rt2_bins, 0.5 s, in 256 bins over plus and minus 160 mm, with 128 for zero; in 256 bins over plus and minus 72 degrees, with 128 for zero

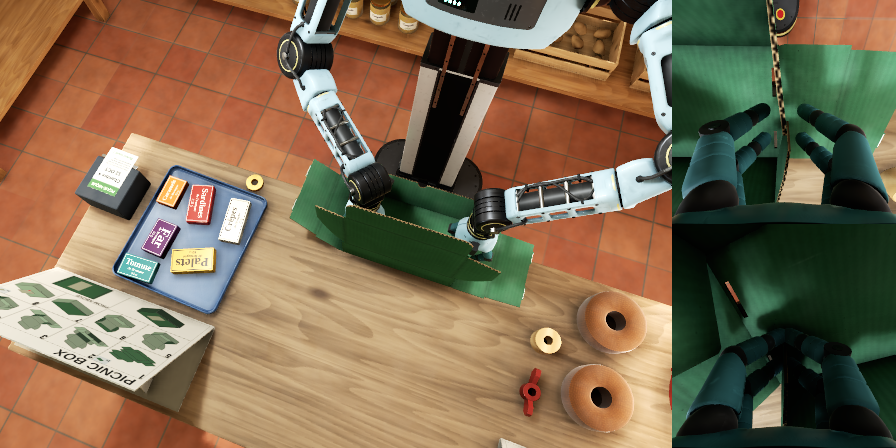R 424 -100 878, 8 -2 -100, 33 94 1, 0, tips 18 -4 129, 19 5 129, -19 6 130, -19 -6 130. L 399 142 902, 1 1 -100, -1 100 1, 27, tips 18 21 131, 19 -22 131, -19 -23 131, -19 22 131. Base. Camera 797 9 1960, -31 -15 -94, -35 94 -3

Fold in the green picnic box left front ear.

0 128 128 128 128 128 128 254 128 128 128 128 128 128 128 128 128 128 128 128 128 123 128 128 128 128 237 128 121 128 128 133 128 128 133 128 128 122 128 128 128 128
